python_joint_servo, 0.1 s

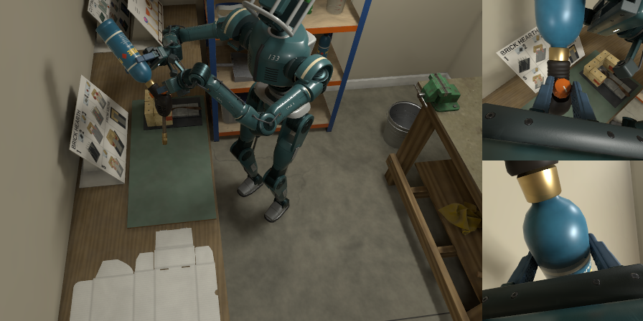R joints 65 50 -51 118 -9 -50 -54, 594 -197 499, 94 13 31, -33 55 77, 73. L joints 84 5 -40 74 74 -86 -31, 557 -77 443, 28 -71 -65, -95 -11 -29, 28. Torso joints 474. Base. Camera 1103 895 1478, -42 -42 -80, -73 68 2
right.servo_j([1.140, 0.864, -0.887, 2.053, -0.160, -0.869, -0.936])
right.gripper.move(0.073)
left.servo_j([1.469, 0.087, -0.695, 1.295, 1.298, -1.493, -0.541])
left.gripper.move(0.028)
torso.move(0.474)
base.move(0.000, 0.000, 0.000)

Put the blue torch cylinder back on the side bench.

right.servo_j([1.136, 0.868, -0.881, 2.056, -0.168, -0.855, -0.928])
right.gripper.move(0.055)
left.servo_j([1.515, 0.047, -0.678, 1.135, 1.397, -1.566, -0.721])
left.gripper.move(0.024)
